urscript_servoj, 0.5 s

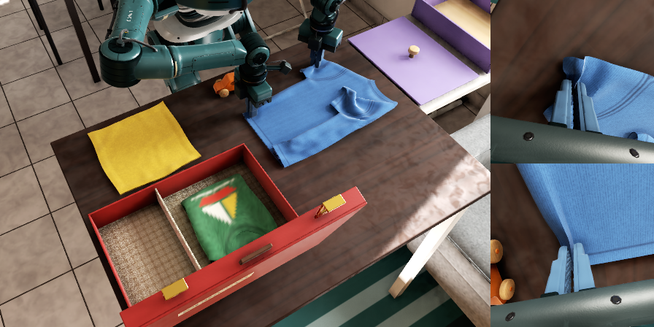R joints 96 38 -103 119 -90 80 -6, 371 -115 15, -1 -1 -100, 100 -6 -1, 5. L joints 94 46 -100 132 87 -83 23, 318 145 19, 0 1 -100, 89 45 0, 5. Torso joints 259. Base. Camera 1060 -591 924, -49 32 -81, 55 83 0
servoj([1.6746, 0.6563, -1.7915, 2.0754, -1.5637, 1.4006, -0.1069]) # right
rq_move(242) # right
servoj([1.6417, 0.8064, -1.7511, 2.3112, 1.5235, -1.4502, 0.4029]) # left
rq_move(243) # left
set_torso([0.259])
set_base([0.000, 0.000, 0.0000])

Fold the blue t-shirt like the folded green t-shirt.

servoj([1.6736, 0.6507, -1.7636, 2.0021, -1.4632, 1.4332, -0.1847]) # right
rq_move(239) # right
servoj([1.7191, 0.7949, -1.6994, 2.2366, 1.6872, -1.5040, 0.1790]) # left
rq_move(240) # left
set_base([0.000, 0.000, -0.0001])
